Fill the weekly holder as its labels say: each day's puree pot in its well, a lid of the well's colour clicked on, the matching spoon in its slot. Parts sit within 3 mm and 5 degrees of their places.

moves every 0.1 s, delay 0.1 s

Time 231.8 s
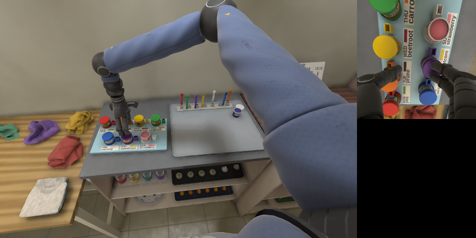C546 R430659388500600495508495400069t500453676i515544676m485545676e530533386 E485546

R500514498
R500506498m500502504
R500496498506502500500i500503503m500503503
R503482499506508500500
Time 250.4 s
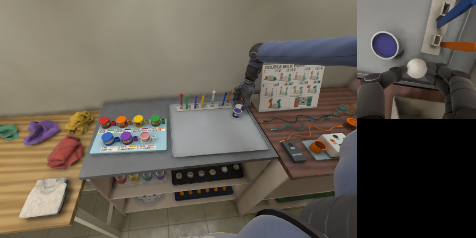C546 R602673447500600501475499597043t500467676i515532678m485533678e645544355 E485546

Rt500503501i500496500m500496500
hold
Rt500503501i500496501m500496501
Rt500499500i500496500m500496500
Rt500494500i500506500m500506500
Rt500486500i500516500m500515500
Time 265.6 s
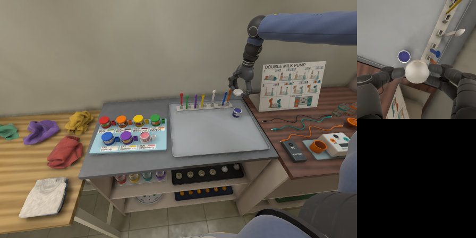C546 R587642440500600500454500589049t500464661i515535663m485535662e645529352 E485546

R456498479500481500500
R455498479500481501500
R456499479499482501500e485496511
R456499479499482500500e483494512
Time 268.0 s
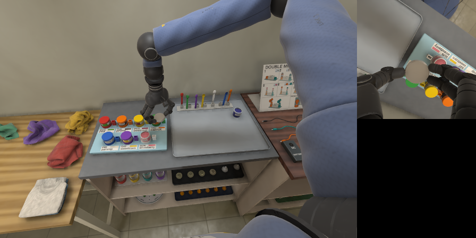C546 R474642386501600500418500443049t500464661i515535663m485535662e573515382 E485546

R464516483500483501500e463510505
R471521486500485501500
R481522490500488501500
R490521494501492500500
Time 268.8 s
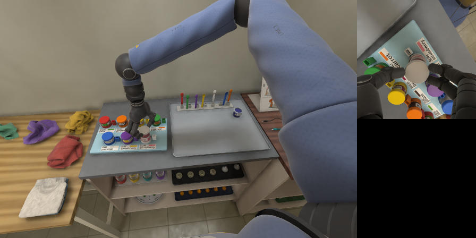C546 R456656378500600499441499419049t500464661i515535663m485535662e553523385 E485546

hold
hold
hold
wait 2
R500505498
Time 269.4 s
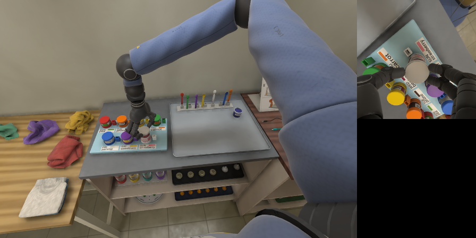C546 R456657378500600499441499419049t500464661i515535663m485535662e553523385 E485546

R501510497
R500511497
R500509499e496505501
R500508499e497505501
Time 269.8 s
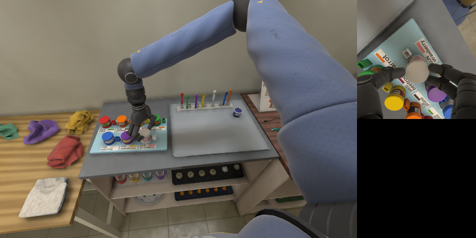C546 R456661377500600499441499419049t500464661i515535663m485535662e553526386 E485546

R500506498
R499505498
R499503499
hold
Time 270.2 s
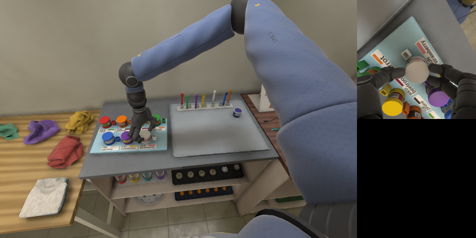C546 R456664377500600499441499419049t500464661i515535663m485535662e552528386 E485546

R499500499
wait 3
R500499499t500501499i500499499m500499499
Rt500499500i500499500m500499500
Rt500499502i500501503m500501503
R499498499t500497506i500502505m500502505
R499497499t500496507i500504507m500501505
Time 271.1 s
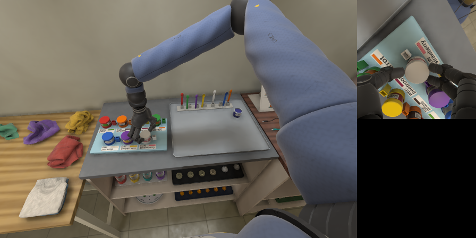C546 R456665377500600499441499419052t500462662i515536664m485536664e552528386 E485546

R500493499t500494510i500508512m500508512
R501481500501500499500t500492511i500505509m500505510
R503471503i500505506m500504506
R510476512t500496503i500503503m500504503
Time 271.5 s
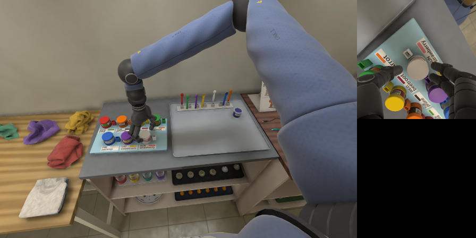C546 R456659377500600500441500419068t500453675i515544676m485543676e552526385 E485546

R516488520e518491498
R515498519500500500500
R511501514
R505506506
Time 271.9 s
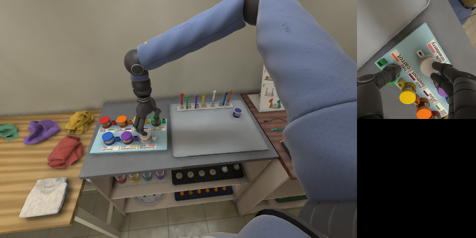C546 R462656385500600500441500419073t500451677i515547678m485547678e559521385 E485546

R500509501
R499511499
R499511498
R500515499i500501500
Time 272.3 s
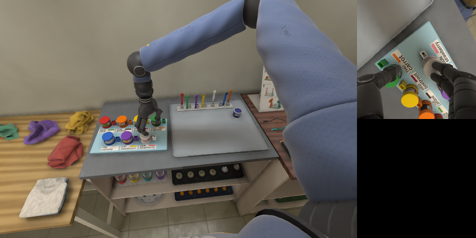C546 R463658387500600499442499419073t500451676i515546677m485547677e560523385 E485546

R501518499i500502501
R501517500m500502502
Ri500503503
Rm500502503
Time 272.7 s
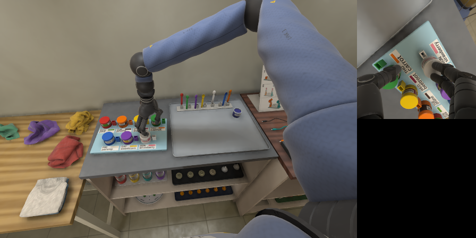C546 R462659387497600496442495419073t500451676i515546676m485547676e561526387 E485546

hold
R500513498i500503503m500502503
R500504498i500503504m500502504
R500493498e488488498
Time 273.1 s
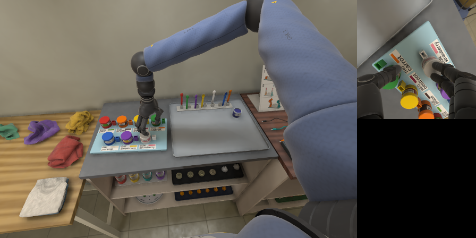C546 R463659388497600496442495419074t500451676i515548678m485548678e562526386 E485546

R499484497
R498477496i500500501m500500499
R500481497i500498498m500499498
Rm500499498
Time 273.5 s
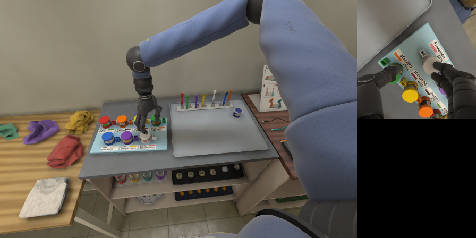C546 R463652386500600499441499419075t500451676i515550680m485549680e561520384 E485546

R500499499m500499499
hold
hold
hold
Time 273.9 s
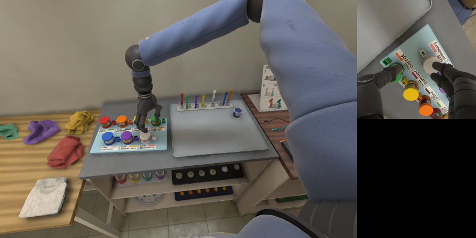C546 R463652387500600500441500419074t500451676i515548678m485547678e561519384 E485546

R499499498
R499500498
hold
hold
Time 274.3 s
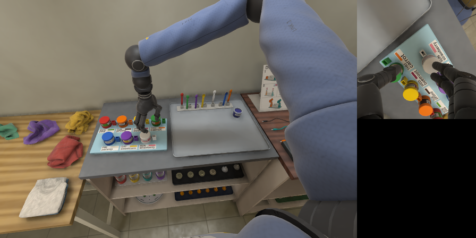C546 R463652386500600500441500419074t500451676i515548678m485547678e561519384 E485546

hold
Rt500498501i500502501m500502501
Rt500488504i500512503m500513503
Rt500475504i500524503m500528503
Rt500467500i500535499m500531500
Rt500471497i500526498m500529497
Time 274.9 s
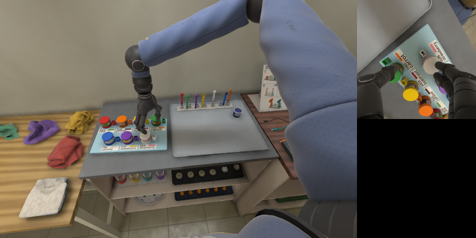C546 R463652386500600500441500419100t500438680i515560681m485561681e561519384 E485546

Ri500518497
Rt500491498i500509498m500509498
Rt500496499
hold
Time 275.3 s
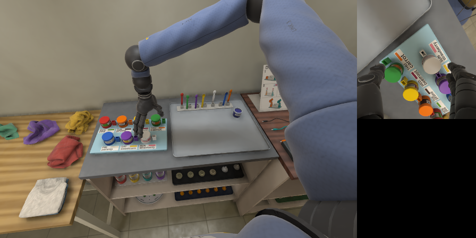C546 R463652386500600500441500419152t500409677i515589679m485589679e561519384 E485546

R500494499501498500500t500508500i500492500m500492500
R502485500501496500500t500512500i500488500m500489500
R508475504500492500500t500511499i500489499m500490499
R517469509500488500500t500508499i500490499m500491499e521478492
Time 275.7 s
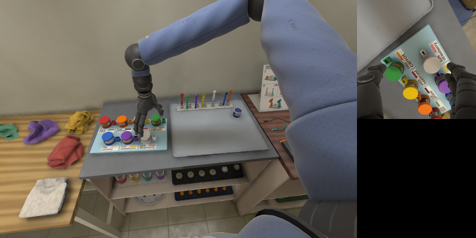C546 R464650387500600501444500417144t500416678i515582679m485582679e562517383 E485546

R527469515500485501500t500507499i500489499m500490499e530477490
R537473520499484501500t500507500i500488500m500489500
R543479524499483500500t500506500i500488500m500488500
R546485526500482500500t500507500i500487500m500488500e540491489
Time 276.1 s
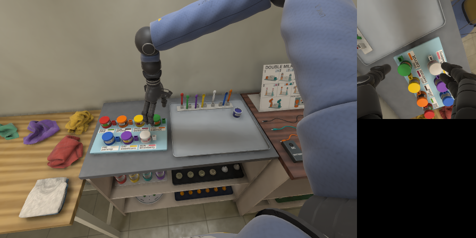C546 R475637393499600500462499407121t500426677i515569678m485570678e575508380 E485546

R546490527500482500500t500508500i500488500m500488500e537493489
R546493526500483500500t500508500i500488500m500488500e535496489
R548495527500483500500t500509500i500487500m500488500e533498489
R548497526500482500500t500509500i500488500m500488500e530499489
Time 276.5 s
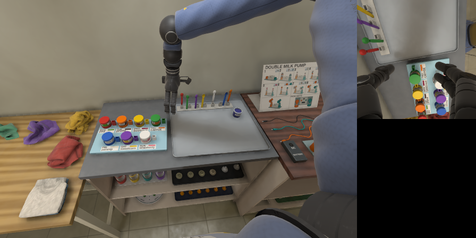C546 R495633405498600499488498401097t500435677i515554678m485555678e592504374 E485546

R548497527500482500500t500509500i500488500m500488500e532510492
R548498527500482499500t500510500i500488500m500488500e532517494
R548499527500483499500t500510500i500488500m500488500e526511493
R547499527500483500500t500512500i500488500m500488500e520503492
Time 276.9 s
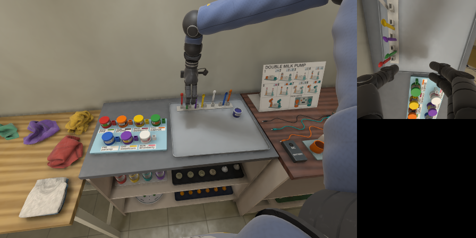C546 R516632418498600497516497401071t500446677i515539678m485541678e607507370 E485546

R547498526500482500500t500512500i500488500m500488500
R547498526500482499500t500512500i500489500m500488500
R547498526500482499500t500512500i500495500m500495500e515513497
R547499526500482499500t500512500i500496500m500495500e514515498
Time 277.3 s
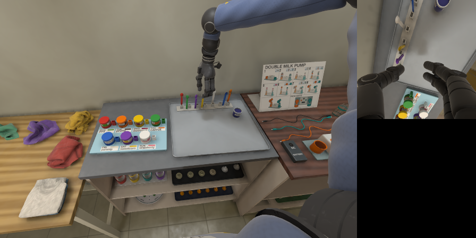C546 R537632430498600495541496409042t500460677i515525678m485526678e615507366 E485546

R548500527500482499500t500512500m500497500e508507498
R548500527500482499500t500501500m500498500
R546500526500482499500t500503499i500496499m500495499
R546501526500482499500t500501500i500499500m500499500e501510503
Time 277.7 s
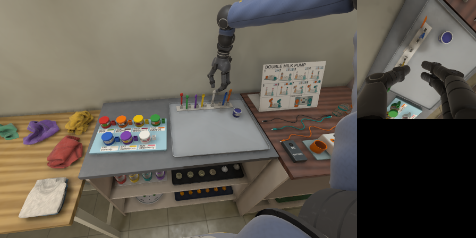C546 R558633442499600494564495424026t500473677i515521678m485522678e620510364 E485546

R543503524500484499500t500506499i500498499m500498499e500515505
R539505521500486499500t500506499i500498499m500498499
R530507517500488499500t500499500i500501500m500501500
R522507513500491499500t500501500i500499500m500499500
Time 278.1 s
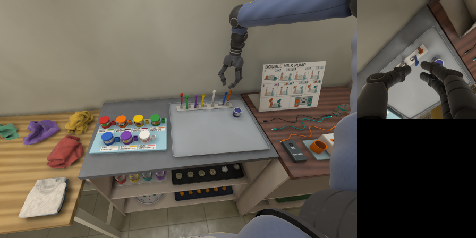C546 R577635454501600492581495441019t500477676i515519677m485519677e621514365 E485546

R515508508501494499500t500501501i500502501m500502501
R508507503t500502500i500500501m500499500
R503505499t500504499i500498500m500497500
Rt500500501i500501500m500501500
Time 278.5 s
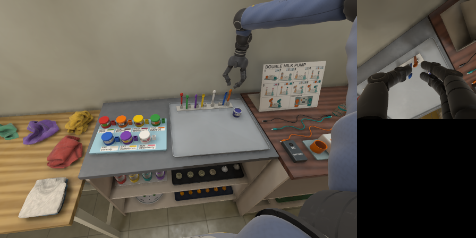C546 R585639458502600493586494450019t500478676i515520678m485520678e620516366 E485546

R499499499t500499500
Rt500499501
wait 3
R499497498
hold
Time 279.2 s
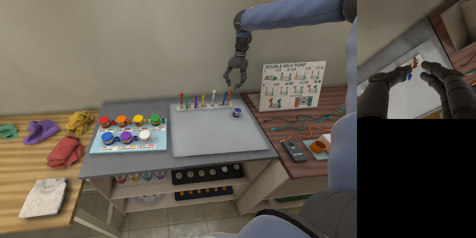C546 R585640458502600493586494449019t500478677i515520678m485520678e620516366 E485546

hold
hold
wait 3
R499503499500502500500
R499510499500504500500
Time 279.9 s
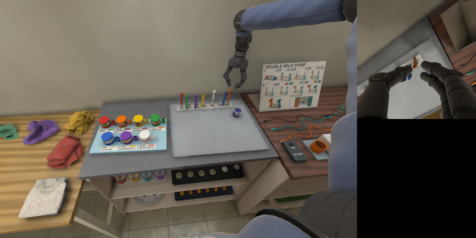C546 R585639458502600493586494449019t500478677i515520678m485520678e620516366 E485546

R499522499e499526508
R500532499500501500500e500533509
R501533499
R500525498
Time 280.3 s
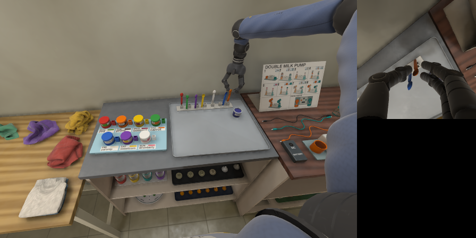C546 R585653458502600492584494446019t500478677i515520678m485520678e620527369 E485546

R498512498
R499501498
R499497498
hold
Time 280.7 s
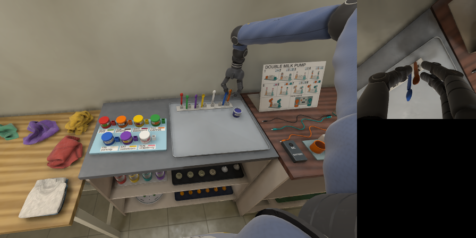C546 R585656458502600493584494446019t500478677i515520678m485520678e620528369 E485546

Rt500504500m500498500
Rt500505499m500495498
Rt500505498
Rt500505498m500495498
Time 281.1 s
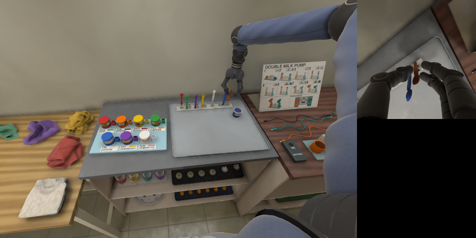C546 R585657458502600493584494446013t500483676i515520678m485517676e620529369 E485546

Rt500505499m500496499
Rm500496499
Rt500504499m500496499
Rt500504499m500496499
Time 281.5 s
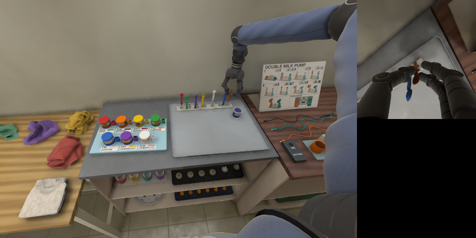C546 R585657458502600493584494446007t500487675i515520678m485513675e620529369 E485546

Rt500504499
Rt500504499m500496499
hold
Rm500496498
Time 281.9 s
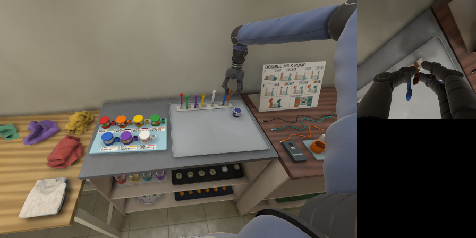C546 R585657458502600493584494446003t500490674i515520678m485511675e620529369 E485546

Rm500496498
R499496499
R499488499m500496498
R499478499
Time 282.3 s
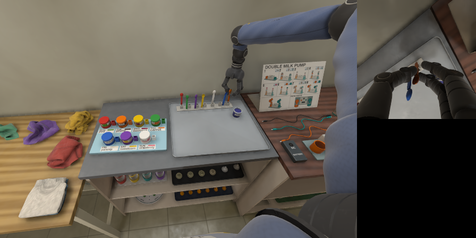C546 R585656458502600493584494446002t500490674i515520678m485510675e620528369 E485546

R500467498
R499458498
R499450498
R497447498499501500500e492477498
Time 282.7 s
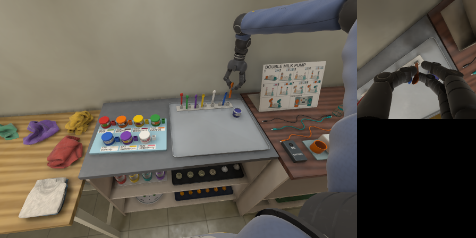C546 R585641458502600493584495446002t500490674i515520678m485510674e622522367 E485546

R490456496499507500500
R482469494500513499500
R475481491499516499500
R469488489499518500500
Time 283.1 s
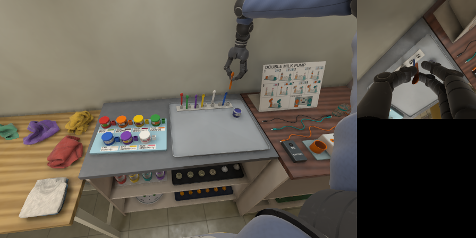C546 R580625457501600493576494436002t500490674i515521678m485510674e622514365 E485546

R467493488500519500500
R466494488500519500500e493502504
R466495488500519501500e489494504
R466496488500519501500e488492504
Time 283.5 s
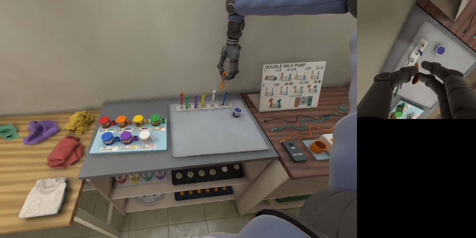C546 R566622452499600493555494417002t500490674i515521678m485510674e620513365 E485546

R466496488500519500500
R467497488500519500500
R467498488500519501500
R467498488500518501500
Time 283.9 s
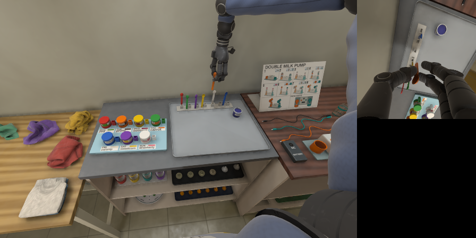C546 R552621448498600493529494405002t500490674i515521678m485510674e617511366 E485546

R466498487499518501500e489502506
R466498487499519501500e486494505
R466498488500519500500e486495505
R466497488500519500500e489502506
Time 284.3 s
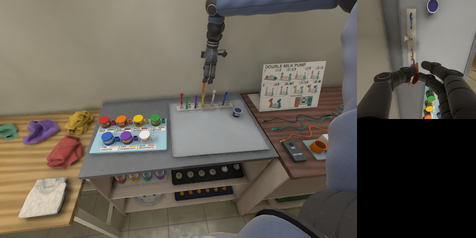C546 R537621443495600494501494400002t500490674i515521678m485510674e613510368 E485546

R467498488500519501500e490507507
R467499488500519501500
R467499488500519500500
R467498488500518500500
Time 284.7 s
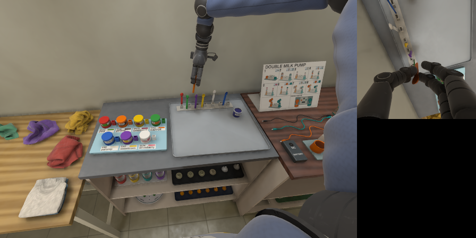C546 R523621438494600496473494404002t500490674i515521678m485510674e609511370 E485546

R465498488500518501500
R465499488500519501500e484498506
R467499488500519500500e479490505
R467497488500519500500e481494505
